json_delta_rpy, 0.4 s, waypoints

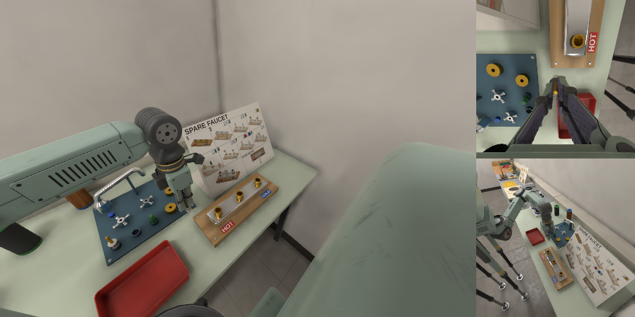R 538 -134 137, 0 0 -100, -100 0 0, 6. Base. Camera 219 -58 535, 57 -53 -63, -68 -74 0

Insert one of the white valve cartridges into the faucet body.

{"arm": {"position": {"x": -43.1, "y": -70.3, "z": -7.3}, "rotation": {"roll": -0.2, "pitch": 0.2, "yaw": 0.0}, "grip": 0.00}, "base": {"forward": 0.1, "left": -0.1, "turn_left": 0.0}}
